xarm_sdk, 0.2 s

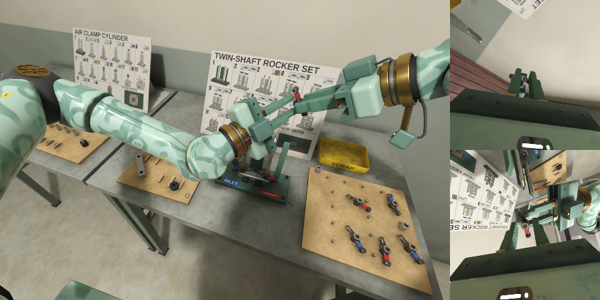R 503 -40 310, 33 74 -58, -91 41 0, 30. L 511 -10 291, 73 -65 19, 25 52 82, 17. Base. Camera 144 22 522, 66 19 -72, 27 -96 0
right.set_servo_cartesian([503.5, -40.2, 310.0, -179.7, 54.4, -113.9])
right.set_gripper_position(234)
left.set_servo_cartesian([511.3, -9.8, 290.9, 76.6, 32.8, 40.9])
left.set_gripper_position(130)
base.move(0.0, 0.0, 0.0)

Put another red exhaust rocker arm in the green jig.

right.set_servo_cartesian([501.4, -45.1, 313.5, -179.7, 54.3, -113.9])
left.set_servo_cartesian([511.2, -9.9, 290.9, 76.6, 32.8, 40.9])
left.set_gripper_position(75)
